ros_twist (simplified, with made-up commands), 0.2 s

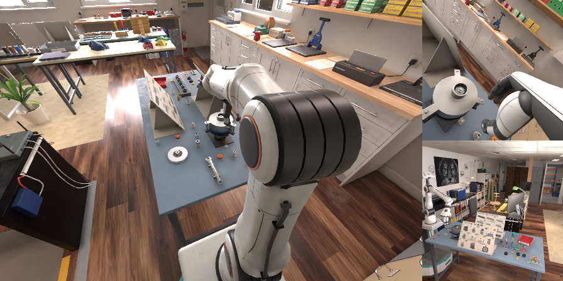R 555 -216 190, -1 -1 -100, 30 -95 1, 55, tips 21 28 177, 34 105 178, 9 104 178, -14 57 94, -30 56 85. Base. Head -22 45. Camera 16 125 689, 66 -27 -71, -37 -93 0

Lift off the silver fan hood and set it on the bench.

twist: {linear: {x: 0.216, y: 0.045, z: 0.055}, angular: {x: 0.02, y: -0.02, z: 0.47}}
gripper: {position: 0.055}
thumb: {thumb_x: 0.000, thumb_y: 0.000, thumb_z: 0.000}
index: {index_x: 0.000, index_y: 0.000, index_z: 0.000}
middle: {middle_x: 0.000, middle_y: 0.000, middle_z: 0.000}
ring: {ring_x: 0.000, ring_y: 0.000, ring_z: 0.000}
little: {little_x: 0.000, little_y: 0.000, little_z: 0.000}
cmd_vel: {linear: {x: 0.000, y: 0.000}, angular: {z: 0.00}}
head: {pan: 0.00, tilt: 0.00}
